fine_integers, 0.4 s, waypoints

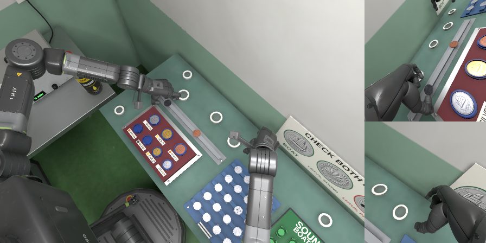R 645 -113 81, -4 24 -97, 99 16 0, 48, tips 15 4 124, 15 90 124, 6 43 74, -10 40 66, -21 39 59. L 527 249 32, 0 -1 -100, -87 50 0, 31, tips 16 -15 108, 16 -79 108, 6 -43 74, -10 -40 66, -22 -39 60. Base. Camera 337 -203 911, 19 35 -92, 76 -64 -9
64479,-11253,8142,-19080,-22457,-2355,4761,1526,403,12397,1508,8988,12420,601,4339,7431,-980,4013,6565,-2147,3893,5943,52745,24939,3223,15710,-27136,91,3100,1591,-1496,10784,1606,-7869,10820,639,-4323,7399,-1013,-3991,6594,-2155,-3876,5974,0,0,0

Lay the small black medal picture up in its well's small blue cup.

64454,-11261,8173,-19076,-22457,-2359,4762,1518,395,12348,1512,8983,12423,603,4343,7369,-981,4007,6568,-2122,3889,5937,53354,25541,2403,15533,-27337,30,3144,1596,-1427,10836,1615,-7859,10822,640,-4336,7364,-1018,-3980,6590,-2122,-3882,5983,0,-2,0
